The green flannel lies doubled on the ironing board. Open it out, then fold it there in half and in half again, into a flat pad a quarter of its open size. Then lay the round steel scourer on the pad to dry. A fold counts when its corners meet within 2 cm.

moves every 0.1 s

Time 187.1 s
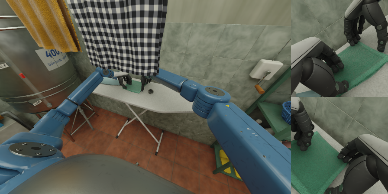C540 R491637452484598509506492600095t522509677i530625678m506625678r482626673l461628654e566570324 L454634453527595513445526421036t521462676i530405678m506404678r483403673l461401655e372613327

hold
R499493496503501500500i500498500m500498500r500498500l500496501 Lt499502501
R495488493505502500500t500503500i500496500m500496500r500496500
R489488488506505500500i500498500m500499500r500494500l500495500
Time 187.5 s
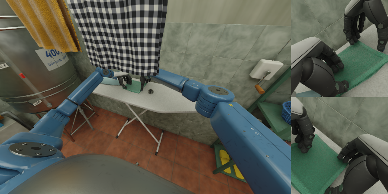C540 R490634451484598514508487599091t522510677i530622678m506622678r482623673l461624655e569569324 L454634453527595513445526421036t521462677i530405678m506404678r483403673l461401655e372613327

R483493484504508499500t500507500i500496500m500498500r500494500l500496500
R482499485502507499500t499500500i500499500r500499500l500501500 Lt500503501
R486502489502505499500t500499500m500499500l500501500
R492505493501503500500t500499500m500499500l500502500
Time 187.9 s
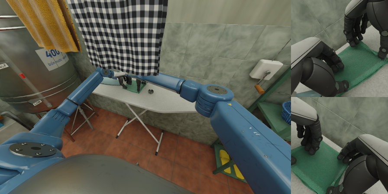C540 R484634446487597521518482597088t521512677i530621678m506621678r482620673l461623655e569568325 L454634453527595513445526421036t522462677i530405678m506404678r483403673l461401655e372613327

R497507495500502500500r500501500 Lt499503500
hold
R500502497t500499500 L500502497t499503500
R497502492 L498502491
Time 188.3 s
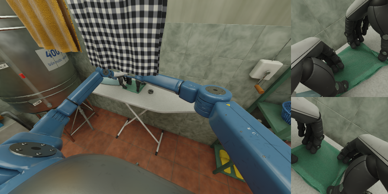C540 R483635446487597520519482597086t521514677i530621678m506621678r482621673l461624655e568569325 L453634453527595513445526421036t521462676i530405678m506404678r483403673l461401655e372613327

R494501485e502508498 L495502484
R492501478t500495500e504507499 L492501478t500506501
R491501475t500494500e506505498 L490500475
R490500475t500492500 L490501474t501508501
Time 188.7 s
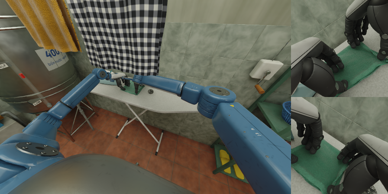C540 R480635437487597521519482596084t521516677i530621678m506621678r482621673l461624655e571570324 L450634444527595514445527421035t521461676i530405678m506404678r483403673l461401655e365612321

R491501475t500492500 L491501474t501508501
R491501475t500491499 L491501474t501508501
R491501475 L491501474
R490501475t500492499 L490501474
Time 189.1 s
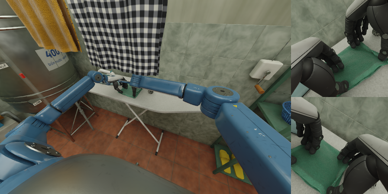C540 R476635427487597521519481596087t521512676i530621678m506621678r482621673l461624655e575570324 L446634434527595514445527421037t522463676i530405678m506404678r483403673l461401655e356610312

R490501476t500493500 L490501474t500507502
R492501479 L492501477
R494501482 L494502481
R497501489 L496502488
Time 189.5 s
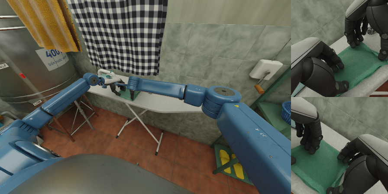C540 R473635420487597521519482596089t522511676i530621678m506621678r482621673l461624655e576570324 L443634426527595514445527421036t522462677i530405678m506404678r483403673l461401655e350606305

Rt500496501
R499501498
hold
R500500497t500499500i500498500m500498500r500498500l500499500 L500500498
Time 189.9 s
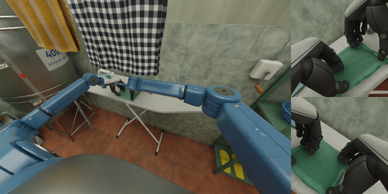C540 R473635420487597520519482597088t522511677i530621678m506621678r482621673l461624655e576570324 L443634426527595513445526421036t522462677i530405678m506404678r483403673l461401655e349606304

R500492497t500502500i500496500m500496500r500497500l500497500 L500494498t499507501
R502482497t500503500l500497500 L500487499500501500500
R509475497501498499500t500503500i500498500m500498500 L499482502500504501500t499504500
R518474497500495499500t500501500i500499500r500498500l500498500e518490498 L500482504500508502500t500498499
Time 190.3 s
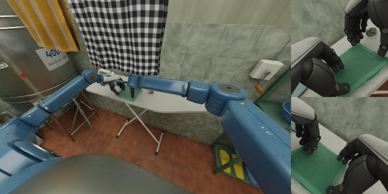C540 R474629419487597521518482597082t522514677i530617678m506617678r482618673l461621655e579566324 L443630426527596512443526422043t521469678i530405678m506404678r483403673l461401655e350604306

R530481497499490498500t500504500i500497500m500498500r500494500l500495500 L501487505501516503500t500494499
R540489498499486497500t500501500i500501500m500500499r501500500l500501500 L502493505501523505500
R544493498499484497500t500502500i500498500m500499500r500499500l500499500 L502496506502526505500
R544493498499484497500t499500500i500502500m500501500r500503500l500503500 L502496506502526505500t500498500
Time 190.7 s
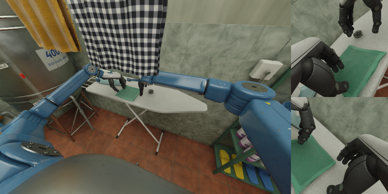C540 R491624418488598517496482598079t522516677i530616678m506616678r483616673l461619655e596562320 L442627429523597506418522448037t521463677i530405678m506404678r483403673l461401655e354602315

R544493497499484497500i500501500 L502496505501526505500
R544492496499484497500r500502500 L502496505501526505500
R545492497499484497500 L502496506502526506500
R545493497498485497500 L502497506502526506500
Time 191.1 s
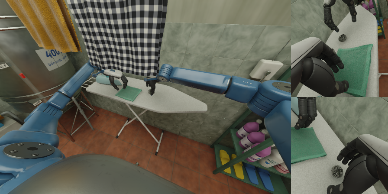C540 R510621417490599513472484595080t521516677i530617678m506617678r482618673l461621655e613557313 L442626431516599501403516484036t521462677i530405678m506404678r483403673l461401655e366603329

R545493497498485497500 L503497506501526506500
R545492497499484497500 L503498506501526507500
R544492497499485497500 L503497506501525507500
R540493498499486497500 L502496505501523506500
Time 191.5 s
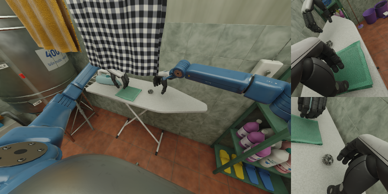C541 R528619416493599510450488586080t521516677i530617678m506617678r482618673l461621655e626553306 L443625434508600499403508523036t521462677i530405678m506404678r483403673l461401655e380598343

R531494498499489498500 L501497503501518505500
R521496498499493499500 L501498502501512504500e518487517
R510498498499497499500
L499498499500501501500
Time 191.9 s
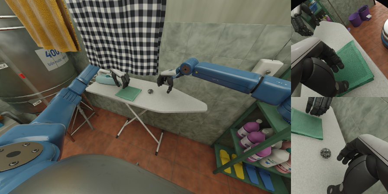C541 R536617416494599508442490581080t521516677i530617678m506617678r482618673l461621655e630554302 L443624435504600499407504537036t521462677i530405678m506404678r483403673l461401655e386593350

R500498498500500500500
hold
hold
hold
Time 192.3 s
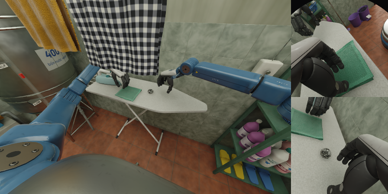C541 R536617416494599508442490581080t521516677i530617678m506617678r482618673l461621655e630554302 L442625435504600499407504537036t521462677i530405678m506404678r483403673l461401655e386593350

R500499499 L501499498
L500500498
hold
hold
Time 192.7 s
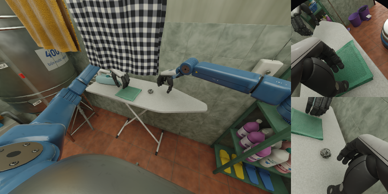C541 R536617416494599508442490581080t521516677i530617678m506617678r482618673l461621655e630554302 L442625435504600499407504537036t521462677i530405678m506404678r483403673l461401655e386594350

hold
L503508497t500501500i500499500m500499500r500499500l500499500
L505518496500500501500
R500500499 L505521497
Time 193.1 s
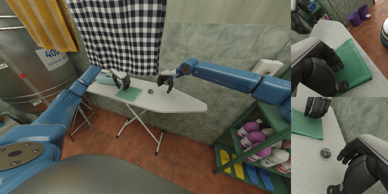C541 R536617416494599508442490581080t521516677i530617678m506617678r482618673l461621655e630554303 L444630435503600498407504537038t521463677i530404678m506404678r482403673l461400655e386595349

L504516498t500501500
L502512497
R501498498 L501510497
hold
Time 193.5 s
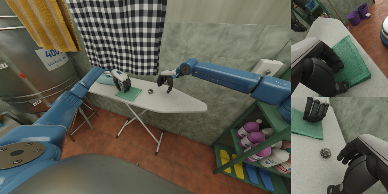C541 R536618416494599508442490581080t521516677i530617678m506617678r482618673l461621655e630554303 L444635434503600498407504537038t521464677i530404678m506404678r482403673l461400655e386598348

L500501499
hold
Lm499499500
Lt501501500
hold
Lt501498500i500502500m500502500r500502500l500502500
L501502498t500496500i500505500m500505500r500506500l500505500
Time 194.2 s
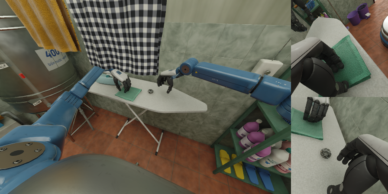C540 R536618416494599508442490581080t521516677i530617678m506617678r482618673l461621655e630554303 L444636435503600499407503537038t521463676i530403678m505403678r482403673l461400655e387598348

L502502498
L502502498t500495500i500506500m500505500r500506500l500505500
L503502498t501499500i500506500m500505500r500506500l500506500
L503502497i500507500m500506500r500506500l500506500
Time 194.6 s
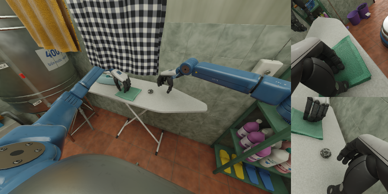C540 R536618416494599508442490581080t521516677i530617678m506617678r482618673l461621655e630554303 L445635435503600499407503537033t521463677i530409679m505408678r482411673l461407655e387598348

L503503497i500507499m500506499r500506500l500506500
L503503497i500508499m500506499r500506500l500506500
L503502497i500507499m500506499r500506500l500506500
L503502498i500506500m500505500r500506500l500506500
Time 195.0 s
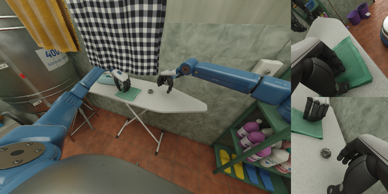C540 R536618416494599508442490581080t521516677i530617678m506617678r482618673l461621655e630554303 L445635434503600499407503537029t521466677i530417678m505415677r482418673l461415655e387598348

L504503498i500505500m500504500r500506500l500506500
L504502497i500506500m500504500r500506499l500506500
L504502497t500496499i500507499m500505500r500506499l500506500
L503503497i500507499r500506500l500506500
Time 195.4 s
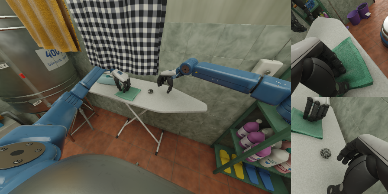C540 R536618416494599508442490581080t521516677i530617678m506617678r482618673l461621655e630554303 L446635434503600499407503537024t521466677i530422679m505420678r482426672l461422655e387599348

Li500507499m500505500l500505500
L502501498m500505500
Li500505499m500505500
L501500498m500505500
